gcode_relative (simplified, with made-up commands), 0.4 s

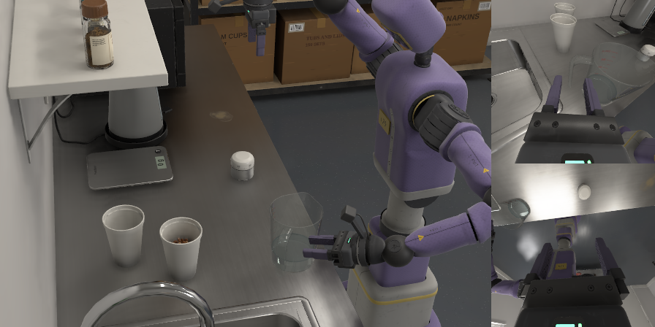R 390 -131 410, 0 0 -100, 0 -100 0, 68. L 365 283 137, 80 -54 -25, -56 -83 0, 34. Camera 780 1333 1106, -20 -80 -56, -97 23 2

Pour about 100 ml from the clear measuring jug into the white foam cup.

T1 G91 G1 X0.8 Y0.0 Z-0.2
T2 G91 G1 X32.8 Y-17.8 Z-39.3 A-0.2 B0.2 C0.3 S34.0
